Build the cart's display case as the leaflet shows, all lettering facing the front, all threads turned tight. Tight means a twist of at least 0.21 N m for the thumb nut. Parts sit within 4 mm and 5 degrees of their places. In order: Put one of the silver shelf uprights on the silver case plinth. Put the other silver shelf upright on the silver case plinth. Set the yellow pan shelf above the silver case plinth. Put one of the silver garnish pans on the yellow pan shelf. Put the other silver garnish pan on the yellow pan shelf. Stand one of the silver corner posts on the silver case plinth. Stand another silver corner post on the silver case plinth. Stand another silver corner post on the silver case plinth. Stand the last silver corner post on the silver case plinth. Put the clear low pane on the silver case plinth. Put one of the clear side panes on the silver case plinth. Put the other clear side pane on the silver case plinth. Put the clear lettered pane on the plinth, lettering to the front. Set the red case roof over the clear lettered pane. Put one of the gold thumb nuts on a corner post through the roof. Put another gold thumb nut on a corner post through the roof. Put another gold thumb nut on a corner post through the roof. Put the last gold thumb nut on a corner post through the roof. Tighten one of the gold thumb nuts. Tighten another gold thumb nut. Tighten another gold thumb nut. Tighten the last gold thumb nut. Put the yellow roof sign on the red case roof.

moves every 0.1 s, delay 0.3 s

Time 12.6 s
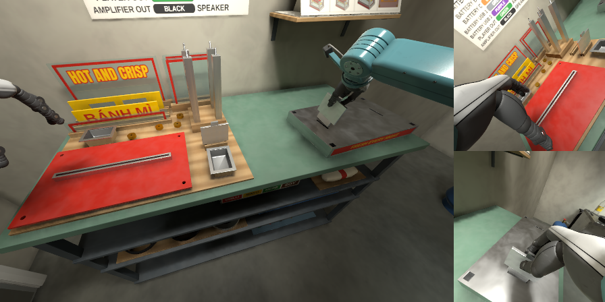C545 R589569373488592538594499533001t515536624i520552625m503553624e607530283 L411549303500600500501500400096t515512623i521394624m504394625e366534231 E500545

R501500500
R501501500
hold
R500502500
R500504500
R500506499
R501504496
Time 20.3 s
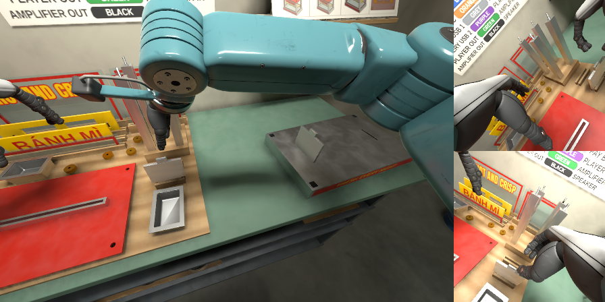C545 R464560315475596492472501596026t515527624i521567625m504568625e556521295 L411549303500600500501500400096t515512623i521394624m504394625e366534231 E500545

hold
hold
hold
R499508500
R499517499
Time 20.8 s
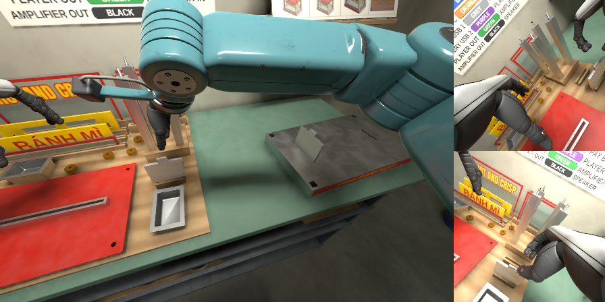C545 R464560315475596492472500596026t515527624i521567625m504568625e557521296 L411549303500600500501500400096t515512623i521394624m504394625e366534231 E500545

R499520498
R499516499
R499509500
hold
R500501500
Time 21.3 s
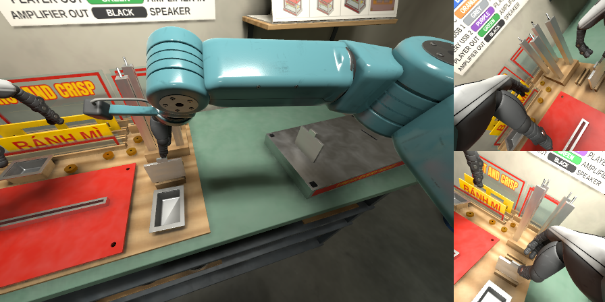C545 R464566315475597492472500596026t515527624i521567625m504568625e557524297 L411549303500600500501500400096t515512623i521394624m504394625e366534231 E500545

hold
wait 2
R497509499501499500500t500504500i500496500m500496500
R494518498
R493523497m500496500
R494521498i500499500m500499500
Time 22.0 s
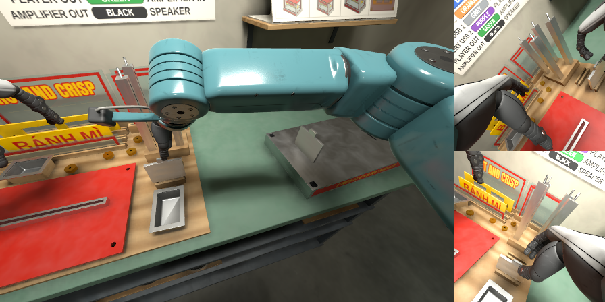C545 R463568315475596492472500596026t515527624i521567625m504568625e556525297 L411549303500600500501500400096t515512623i521394624m504394625e366534231 E500545

R495520499t501506499i500496499m500499500e495508501
R496518499t500499500i500501500m500501500e494504500
R498511499t500504499i500497499m500498499e496504500
R499504499t500498501i500501501m500499500
Rt500503500i500498500
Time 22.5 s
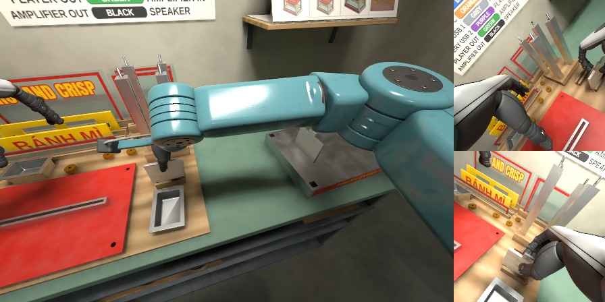C545 R460579314475597493471500596015t515532624i521562625m504563625e554530298 L411549303500600500501500400096t515512623i521394624m504394625e366534231 E500545

R500500500t500499501i500501501
Rt500503500i500496500m500496500
Rt500503500
Rt500504500i500495500m500496500
Rt500503500i500495500m500496500
Rt500503500i500495500m500496500
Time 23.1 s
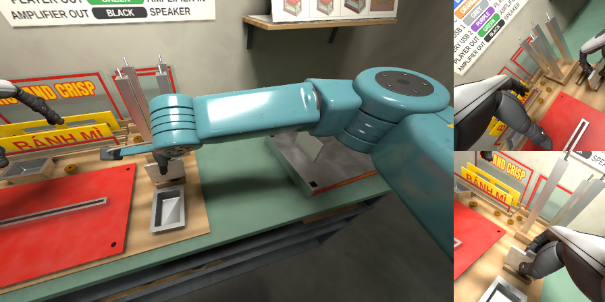C545 R460581313475597493471500596014t515533624i521562625m504562625e553532298 L411549303500600500501500400096t515512623i521394624m504394625e366534231 E500545

Rt500503500i500495500m500496500
Rt500499500i500499500m500496500
Rt499500500i500498499m500501500
Rt500507498i500495498m500499499
Rt501514496i499492497m500498499
